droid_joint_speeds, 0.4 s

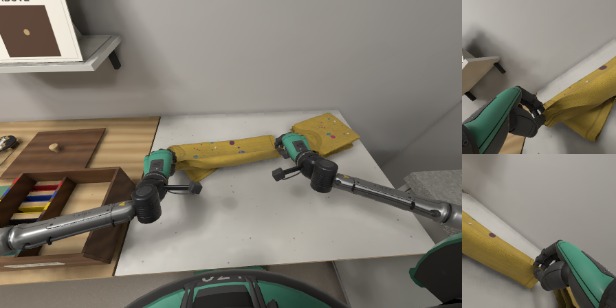R joints 23 66 -56 120 -20 -44 88, 491 -217 898, 50 5 -86, 86 7 50, 0, tips 16 46 121, 22 58 125, 4 56 124, -12 52 122, -28 54 109. L joints 43 57 -83 126 -21 -73 96, 454 157 898, 49 4 -87, -87 -8 -49, 0, tips 18 -44 122, 24 -59 126, 4 -59 126, -12 -52 122, -28 -55 109. Torso joints 322. Base. Head -5 48. Camera 101 -7 1373, 63 -6 -78, -9 -100 0

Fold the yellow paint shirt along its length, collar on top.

[-0.15, 0.02, 0.00, 0.02, -0.22, -0.01, 0.16, 1.00, 0.000, 0.000, 0.000, 0.000, 0.000, 0.000, 0.000, 0.000, 0.000, 0.000, 0.000, 0.000, 0.000, 0.000, 0.000, -0.11, -0.01, -0.06, 0.00, -0.17, -0.03, 0.09, 1.00, 0.000, 0.000, 0.000, 0.000, 0.000, 0.000, 0.000, 0.000, 0.000, 0.000, 0.000, 0.000, 0.000, 0.000, 0.000, 0.000, 0.000, 0.000, 0.000, 0.00, 0.00]
